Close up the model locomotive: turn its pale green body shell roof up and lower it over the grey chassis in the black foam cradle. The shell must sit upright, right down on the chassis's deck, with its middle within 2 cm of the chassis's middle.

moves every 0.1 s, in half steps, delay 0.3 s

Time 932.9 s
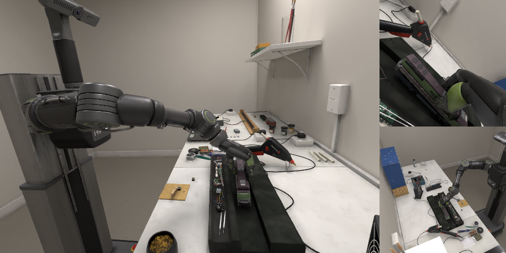C515 R538578388505600494598494483018t516533613i524567613m507567614r489566612l472575599e450510350

R497496506493500507500
R498494507490498507500
R500494506490498507500r500499500
R497498503
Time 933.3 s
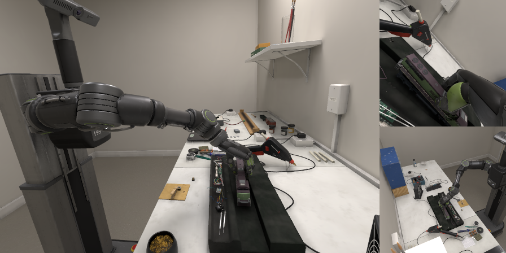C515 R538578388505600494598494483018t516533613i525567613m507567614r489566611l472575599e450510351

R497504503
R497508500
R499512501
R499512501
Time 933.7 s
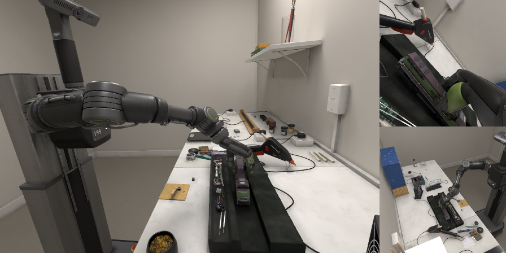C515 R538578389500599488599498484018t516533613i525567613m507567614r489566611l472575599e451510353

R499514501
R499496501
hold
hold
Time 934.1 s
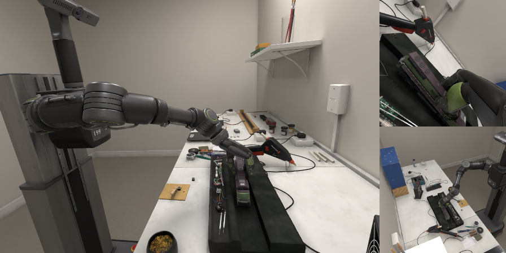C515 R538579389501599488599497484018t516533613i525567613m507566614r489566611l472575599e451510354

R499498501
hold
hold
hold
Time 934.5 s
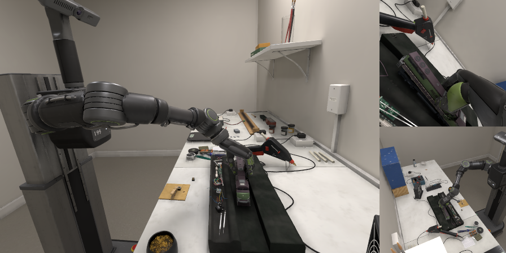C515 R538579389500599488599498484018t516533613i525568613m507567614r489566611l472575599e451510354

R499484501
R497472503
R499462501496500501500
R497468503491498505500
R500480506483494508500
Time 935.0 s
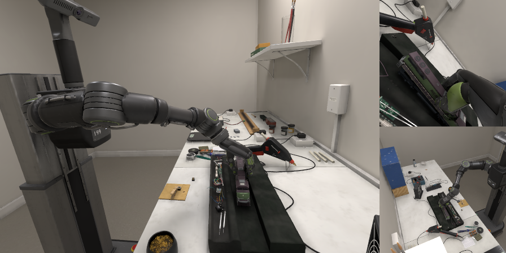C515 R538578389500599488599498484018t516533613i525568613m507567614r489566611l472575599e451510354

R500496506479492509500
R500502506484494507500
R499500501
hold
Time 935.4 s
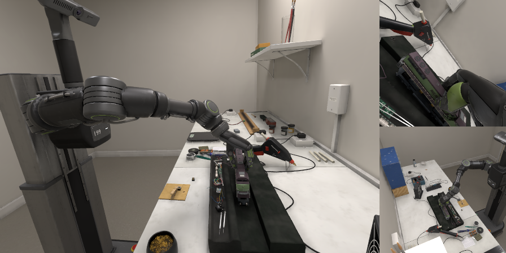C515 R538573389498599483599500486018t516533613i525568613m507567614r489566611l472575599e451507355

hold
hold
R500498503
R501500501
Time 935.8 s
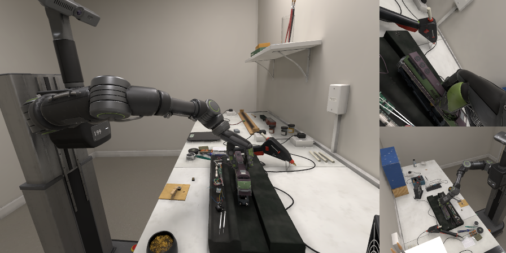C515 R538573389495597476599502488018t516533613i525568613m507567614r489566611l472575599e452507358

R500502500
R500506500
R499508501500502500500i499496499r500498499
R499508501500504500500
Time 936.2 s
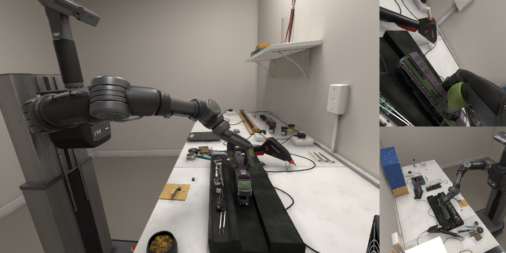C515 R539573389495597477599502488018t516533613i525568613m507567614r489566611l472575599e453507358

R499506501500504500500
R499504501501502499500
R497504500504502499500i500497500m499498499r500499500
R497504500506500497500
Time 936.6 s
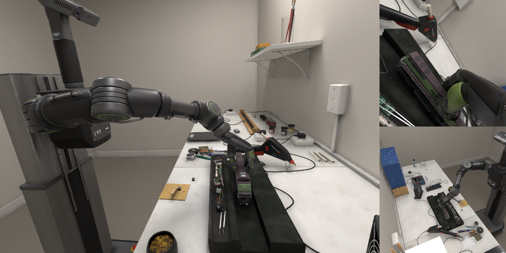C515 R539575389495597477599502486018t516533613i525567613m507566614r489565611l472575599e453508359

R497506500507500499500
R499508501507500499500
R499508499
R500508500504500499500
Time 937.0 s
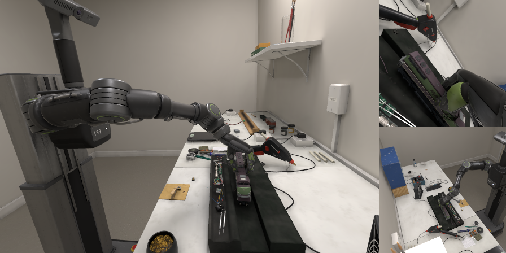C515 R539576389496598480599502486018t516533613i525568613m506567614r489566611l472575599e453508358

R499510501
R497512503
R497514503
R501496501
